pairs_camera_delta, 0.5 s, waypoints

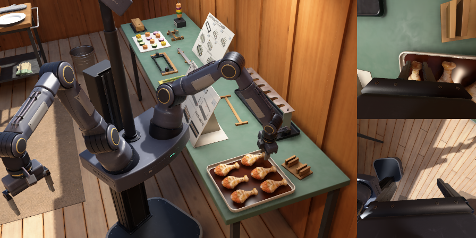R -449 249 1156, 8 80 60, -68 48 -56, 110. L 405 167 1748, 2 66 75, 27 72 -64, 32. Base. Camera 1247, -8 -80 -59

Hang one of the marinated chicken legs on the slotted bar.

R: position x=+0 y=+0 z=+0 rotation rx=-0.1 ry=+0.0 rz=+0.0 | L: position x=-43 y=-69 z=-60 rotation rx=-9.0 ry=+2.3 rz=-1.4 grip=-1
